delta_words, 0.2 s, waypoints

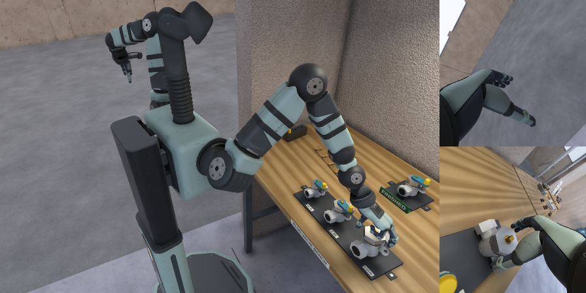R 401 718 527, 0 100 -1, 70 0 -71, 76, tips 12 -5 104, 20 83 105, 5 84 105, -8 34 55. L -458 492 1291, -1 100 2, 25 2 -97, 81, tips 13 10 103, 18 -89 104, 3 -89 105, -11 -90 102. Base. Camera 810, -4 58 81, 100 7 0

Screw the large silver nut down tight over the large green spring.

R right 1 down 1 ccw 25 open 1t500500500m500500500r500500500 L right 1 near 1 tipaway 0 B500500500
